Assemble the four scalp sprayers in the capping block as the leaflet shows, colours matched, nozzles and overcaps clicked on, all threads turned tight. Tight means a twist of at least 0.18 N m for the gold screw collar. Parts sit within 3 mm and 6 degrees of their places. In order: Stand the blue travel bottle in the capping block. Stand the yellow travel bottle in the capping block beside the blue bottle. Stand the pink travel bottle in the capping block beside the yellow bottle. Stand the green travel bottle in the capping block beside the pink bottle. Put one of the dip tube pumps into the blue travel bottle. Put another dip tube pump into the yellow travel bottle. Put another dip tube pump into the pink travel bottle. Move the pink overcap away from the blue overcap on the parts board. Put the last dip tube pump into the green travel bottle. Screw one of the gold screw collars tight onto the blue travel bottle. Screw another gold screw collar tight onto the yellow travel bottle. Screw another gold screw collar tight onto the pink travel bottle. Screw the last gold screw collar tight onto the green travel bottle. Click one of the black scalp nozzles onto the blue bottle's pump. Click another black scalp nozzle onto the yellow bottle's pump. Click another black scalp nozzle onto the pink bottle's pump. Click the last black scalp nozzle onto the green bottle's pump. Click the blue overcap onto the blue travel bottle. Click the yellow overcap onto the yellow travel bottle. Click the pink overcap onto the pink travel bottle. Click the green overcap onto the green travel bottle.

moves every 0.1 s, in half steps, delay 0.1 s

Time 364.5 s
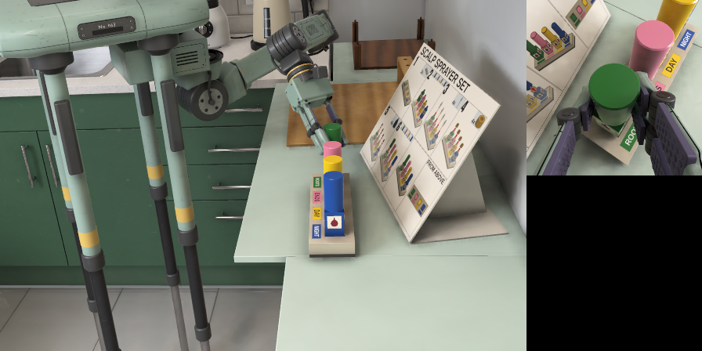C527 R525644570534569436412499453034e526618695

R499508502
R499518502
R500524500
R500520500502500501520
R500512500
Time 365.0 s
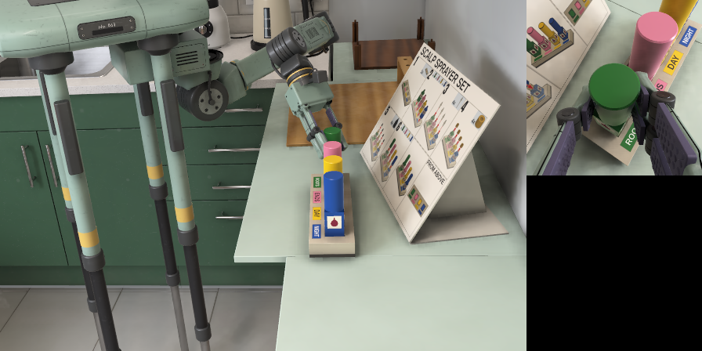C527 R525647570534569436412500453034e527619695

hold
hold
hold
hold
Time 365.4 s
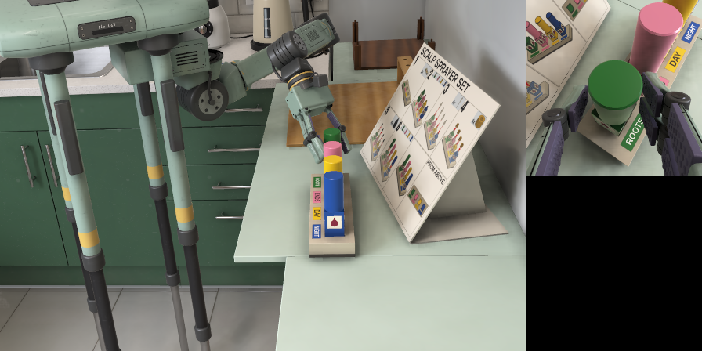C527 R525648570533570437412499453054e527620695

hold
hold
R499476502e493484502
R496452505e490474503
R489430514e487470507
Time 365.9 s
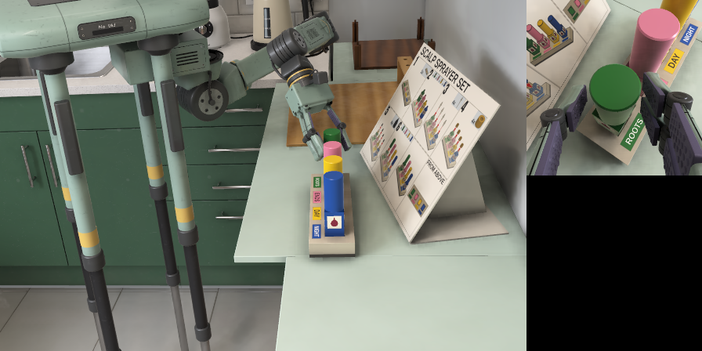C527 R525645570533570437412499453054e526619695

R479424524e483472512
R467428538e479478524
R457434550e475482531
R451440556e474486536
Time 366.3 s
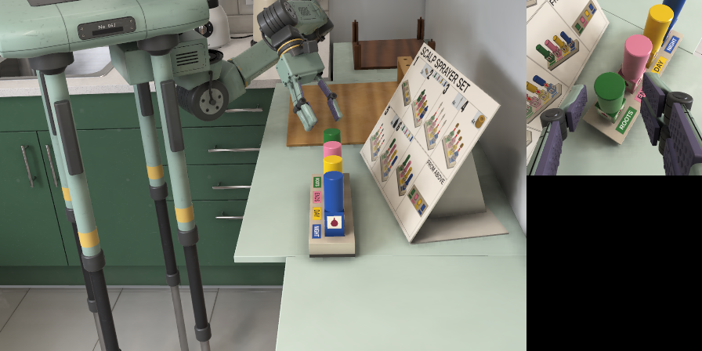C527 R518628578533570437412499453054e521612700

R450444557e475488534
R457454550501500498500e480492525
R467466538e485494519
R482484519e493498512
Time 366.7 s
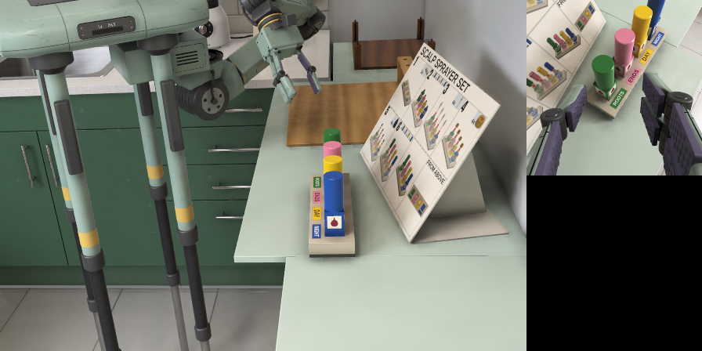C527 R509618588534569437412500453054e517610705

hold
R500500500
hold
hold
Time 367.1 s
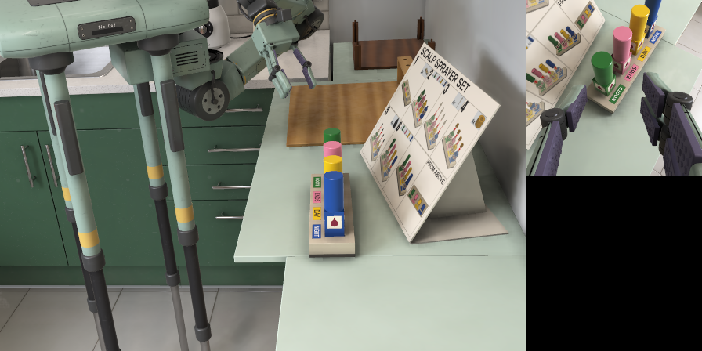C527 R509618589534570437412500453054e517610706

hold
hold
hold
hold
